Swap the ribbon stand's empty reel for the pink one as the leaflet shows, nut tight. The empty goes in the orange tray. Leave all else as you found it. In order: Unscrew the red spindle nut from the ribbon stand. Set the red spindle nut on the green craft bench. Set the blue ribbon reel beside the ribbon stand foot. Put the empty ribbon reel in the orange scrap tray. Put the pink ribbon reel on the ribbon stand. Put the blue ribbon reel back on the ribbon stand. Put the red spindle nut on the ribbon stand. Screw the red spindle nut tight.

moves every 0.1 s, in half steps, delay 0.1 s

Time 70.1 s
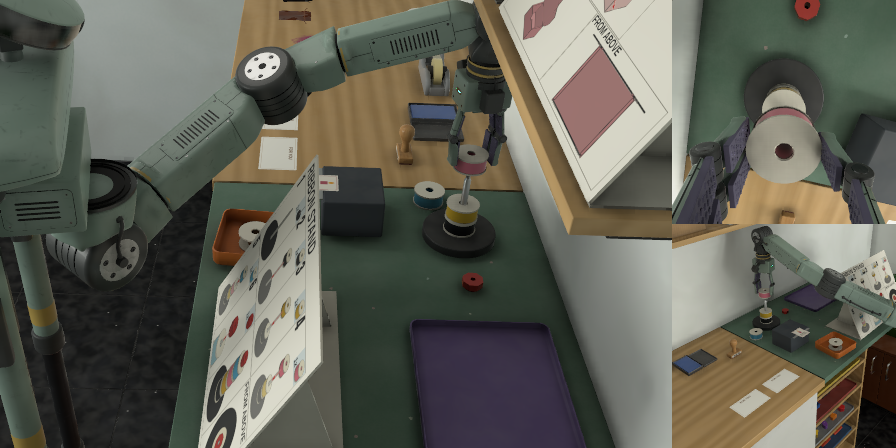C536 R566679556500600500404500472056e481650550

R501512498
R501526498
R500538500
R499548502
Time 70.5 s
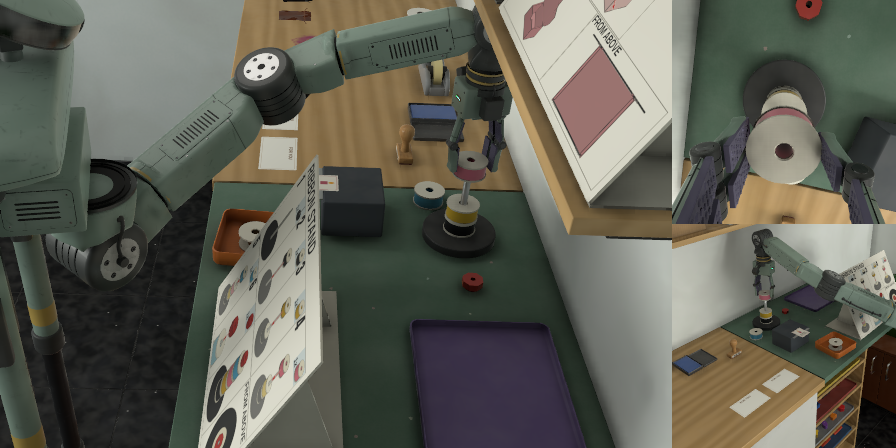C536 R566683555500600500404500472056e481651551

R500552500
R500550500
R500544500
R500530500
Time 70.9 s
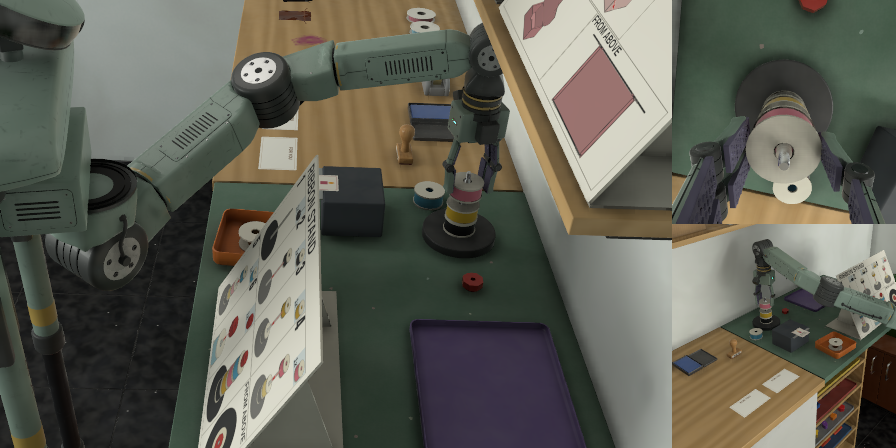C536 R566694555500600500404500472056e479655556

R500518500
R500508500
R500504500
hold
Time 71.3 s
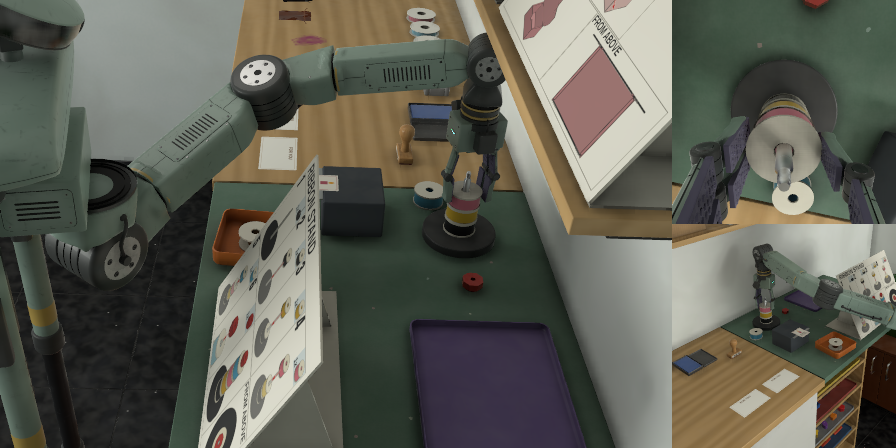C536 R566698555500600500404500472056e478657558

hold
R500502500500500500509
hold
R500500500
hold
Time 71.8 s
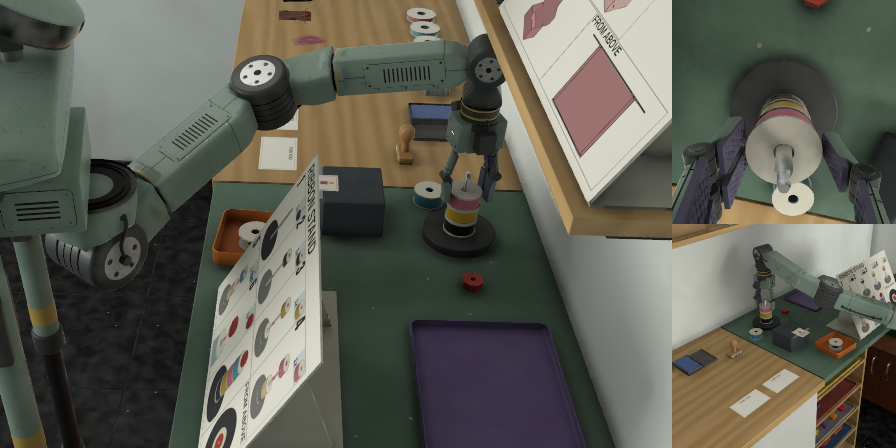C536 R566698555500600500404500472065e478657558

R500488500
R500472500
R494464515500500500511
R481464544
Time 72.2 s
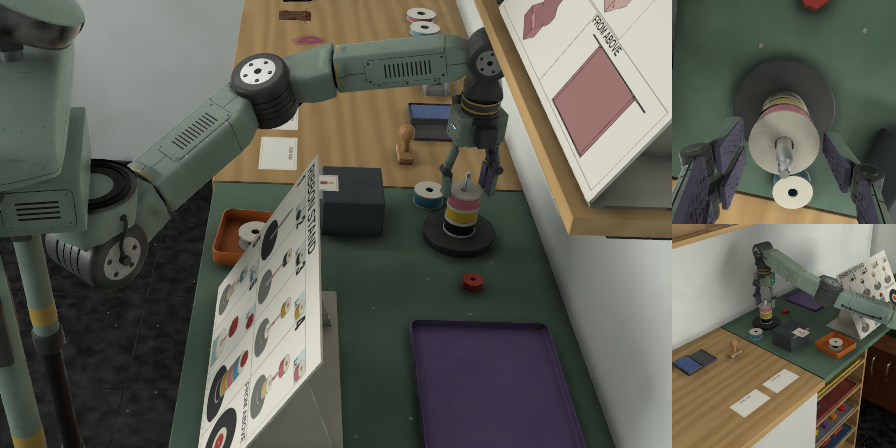C536 R566694556500600500404500472065e478656557

R472480568
R468502582
R466526581
R468544578
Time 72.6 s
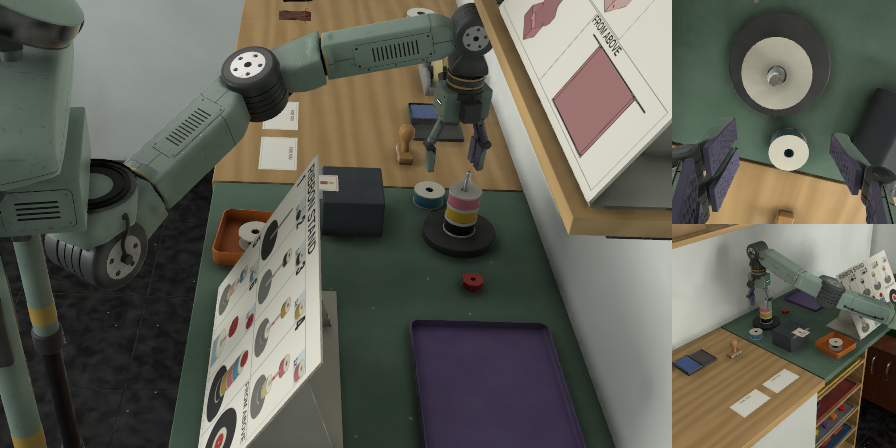C536 R560692570500600500404500472076e474654560

R475554561e474532534
R484560541
R492554523
R496540509
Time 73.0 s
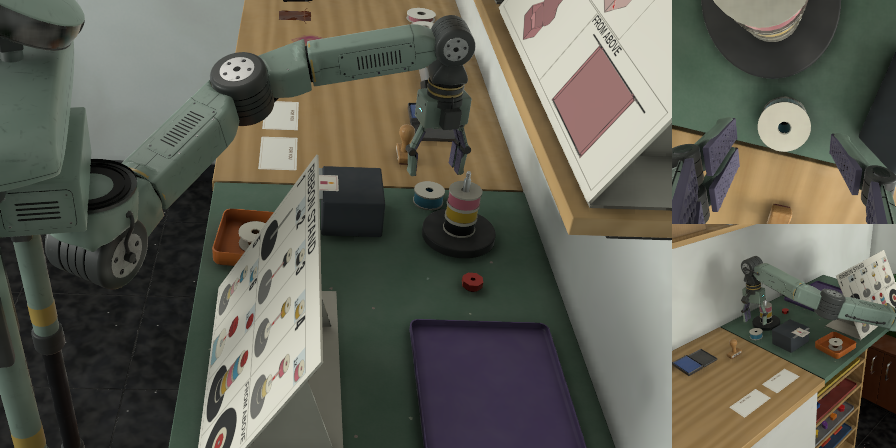C536 R555704582500600500404500472076e468660567

R497524503
R499510502
hold
hold
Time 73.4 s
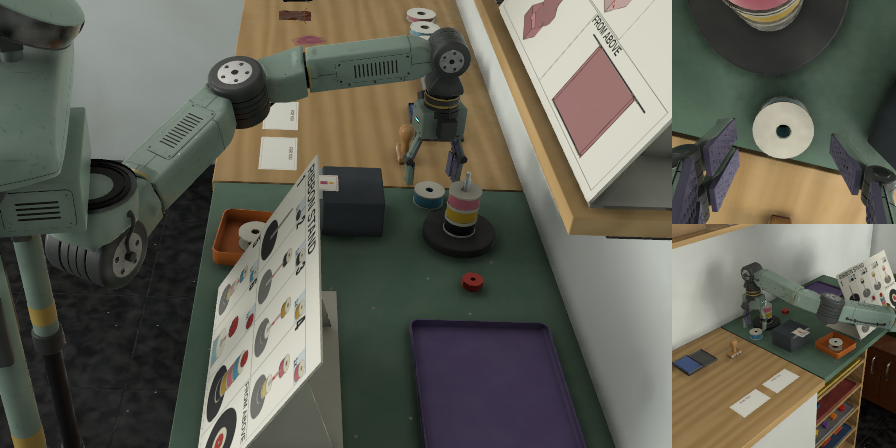C536 R555708583500600500404500472076e467663569

R501510498
R500524500
R500532500
R502534501500500500478
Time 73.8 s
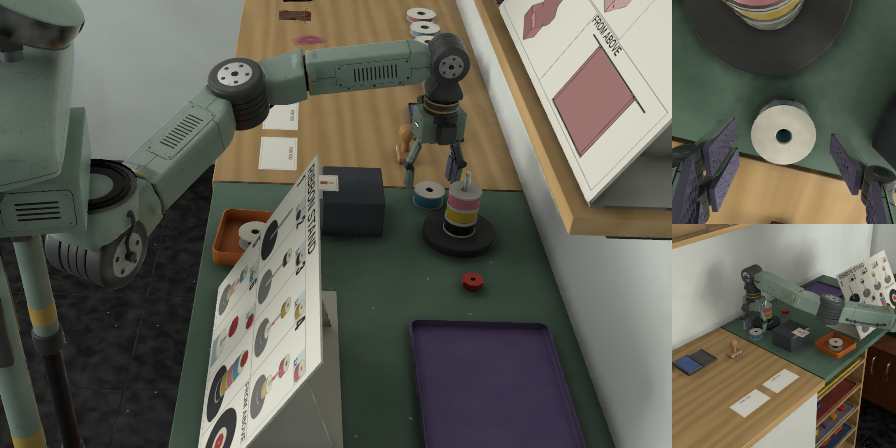C536 R555712583500600500404500472076e467664569

R502526501
R500516500
R498508499
hold
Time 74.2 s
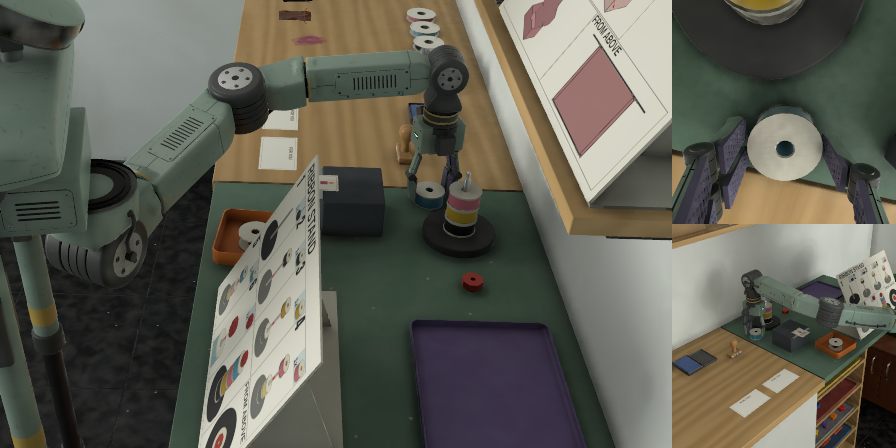C536 R555716583500600500404500472058e466667570

hold
hold
R500482500
R500460500
R501432498
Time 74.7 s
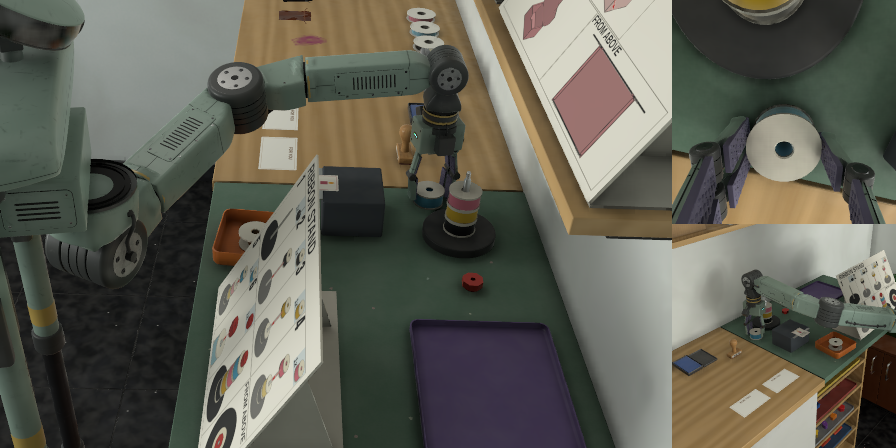C536 R555715583500600500404500472056e466666570

R501412498
R503400493
R506404485
R514410469
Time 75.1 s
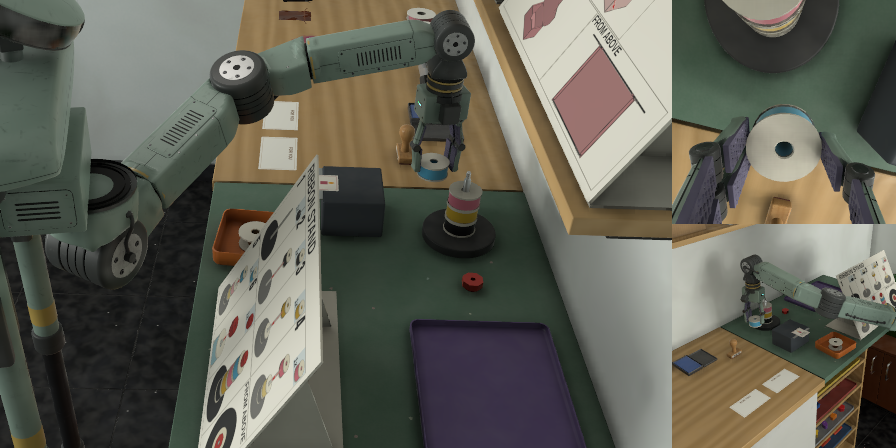C536 R555698582500600500404500472056e469658566

R519420452
R527440433
R531462420
R534480419
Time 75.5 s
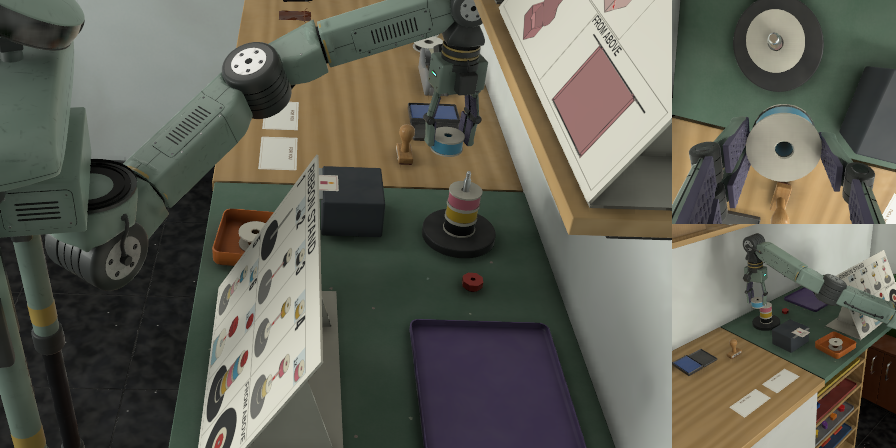C536 R559680572500600500404500472056e476651556

R530492428
R520504450
R511510470
R506508487
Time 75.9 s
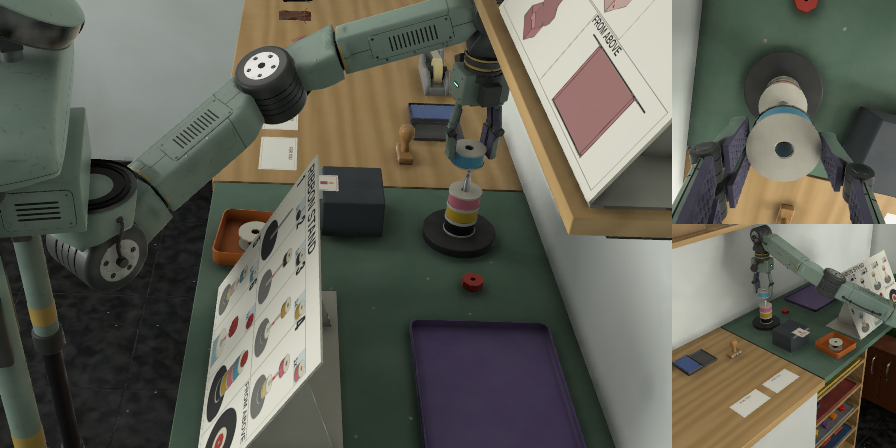C536 R565678557500600500404500472056e481649549

hold
R500500500
hold
R500502500
R500506500
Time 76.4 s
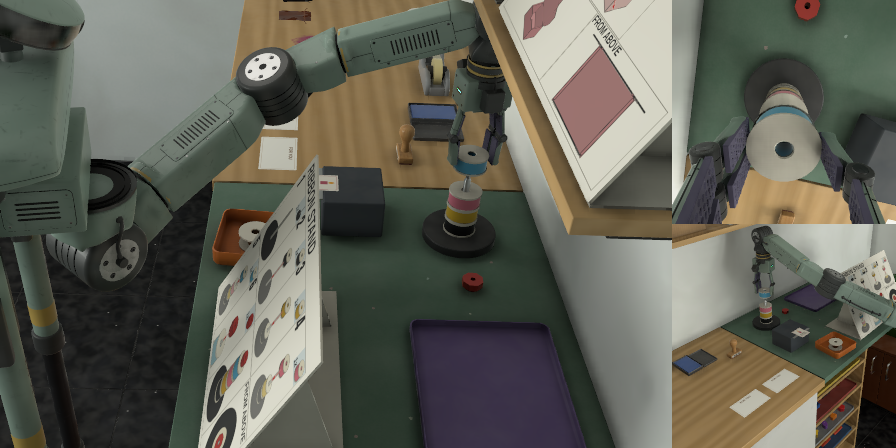C536 R566679555500600500404500472056e482650549

R500512500
R500526500
R500538500
R499540502
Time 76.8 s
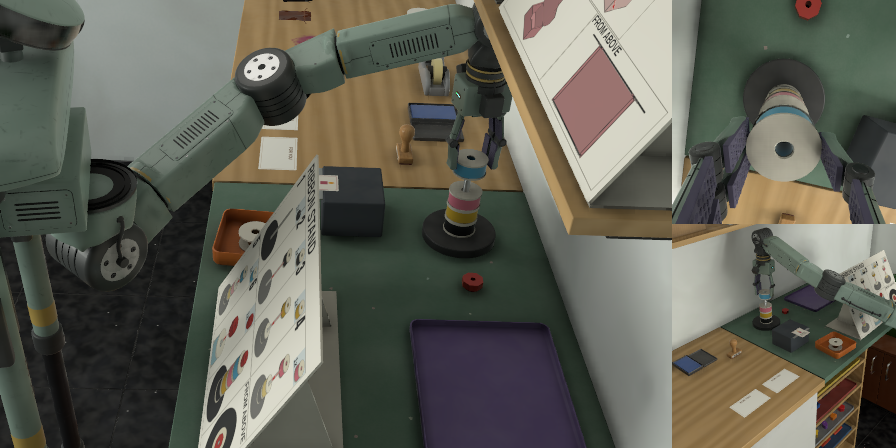C536 R566682555500600500404500472056e481651551

R500534500
R500524500
R500518500
R500510500
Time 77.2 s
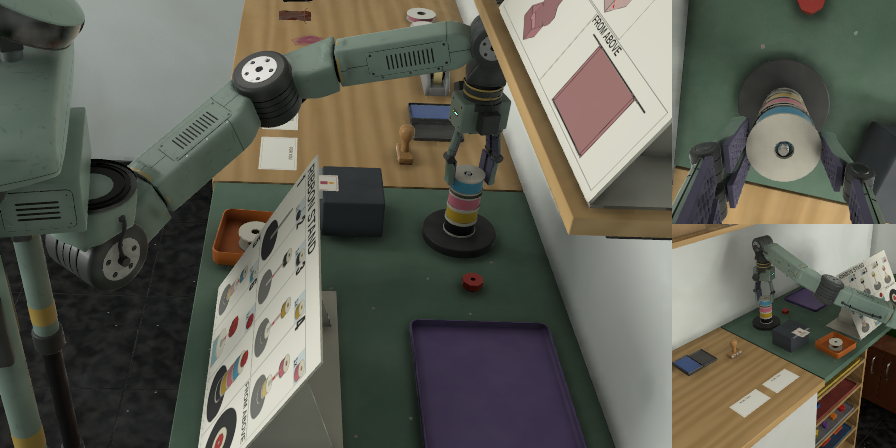C536 R566689555500600500404500472056e479654555

hold
hold
R500502500500502500509
hold
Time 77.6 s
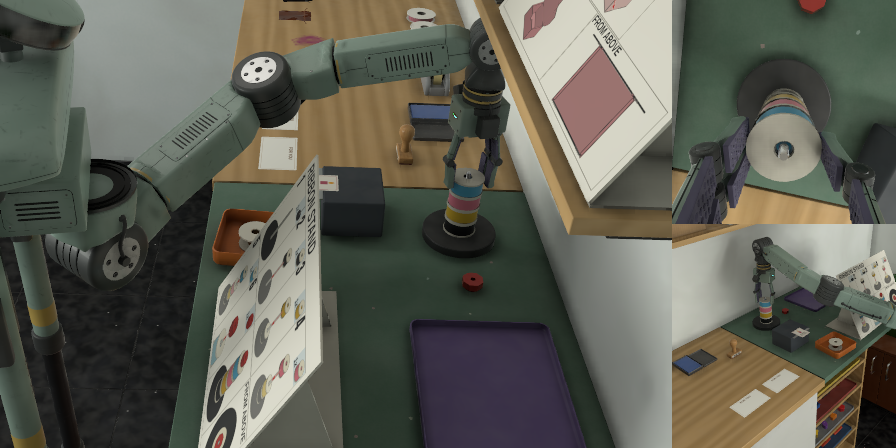C536 R566691555500600500404500472056e479654555

R500500500500500500500
hold
R500490500
R500474500
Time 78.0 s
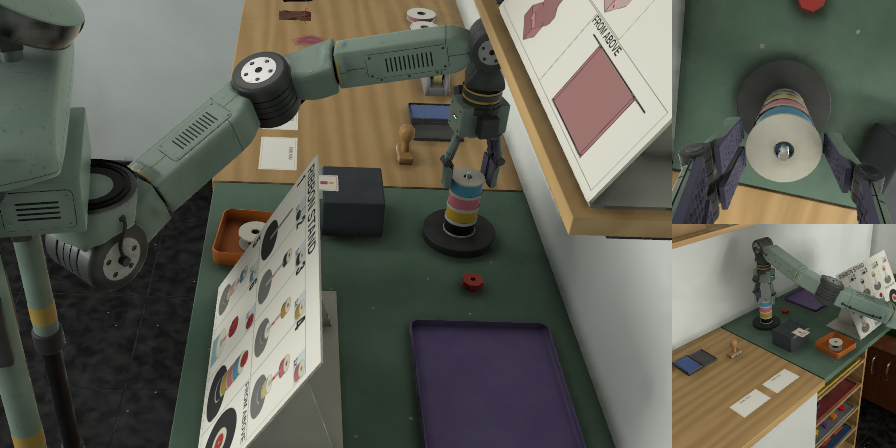C536 R566691555500600500404500473066e479654555

R501464478500494500488
R504466441500486500500
R504478412500482500500
R505488399500480500500
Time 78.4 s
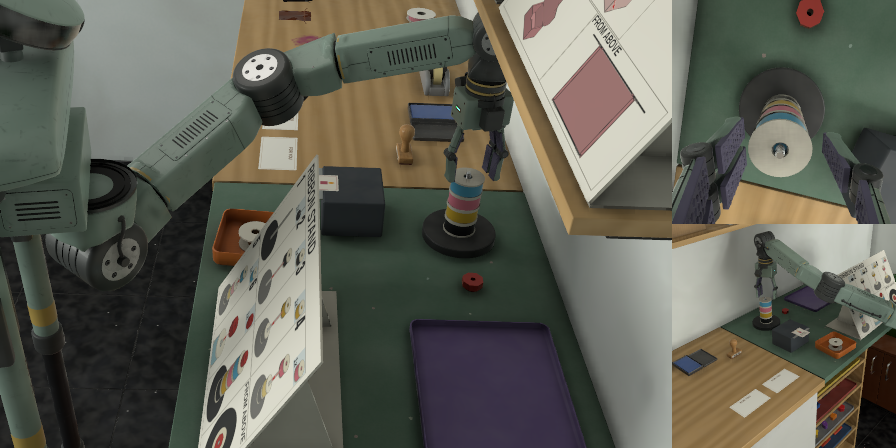C536 R566685550500600500405500468062e480651552

R503506403500480500500
R504528406500478500500
R503554423500478500500
R503578444497480501500
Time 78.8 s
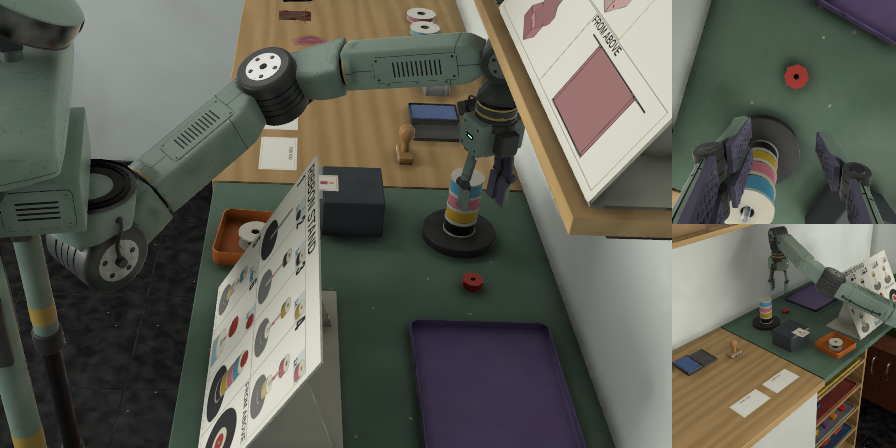C536 R567686529500600501412501453053e483649548

R501588468497480501500
R501588487498478499500e503540523
R501568498498480499500
R500548500498480499500
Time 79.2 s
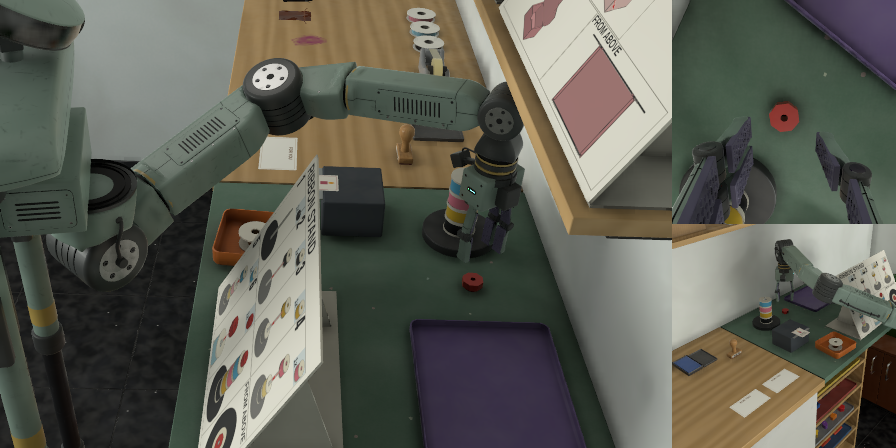C536 R568703520500600501420500440053e484656551

R500528500500484500500
R500512500500492500500
hold
hold
